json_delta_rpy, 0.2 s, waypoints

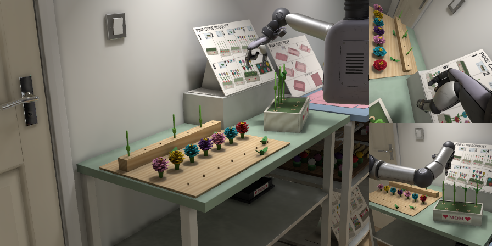R 429 -453 1011, -1 1 -100, 96 27 -1, 24, tips 12 14 104, 12 65 105, 5 37 62, -8 34 55. Base. Camera -15 1337 1311, 37 -89 -27, -93 -38 -5

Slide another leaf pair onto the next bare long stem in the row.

{"arm": {"position": {"x": 29.0, "y": 57.2, "z": -29.9}, "rotation": {"roll": 0.2, "pitch": -0.4, "yaw": 12.0}, "grip": 0.31, "thumb": {"thumb_x": 0.1, "thumb_y": -0.2, "thumb_z": 0.0}, "middle": {"middle_x": -0.2, "middle_y": -0.8, "middle_z": -0.5}, "ring": {"ring_x": 0.0, "ring_y": 0.1, "ring_z": -0.5}}, "base": {"forward": 0.0, "left": -0.1, "turn_left": 0.0}}
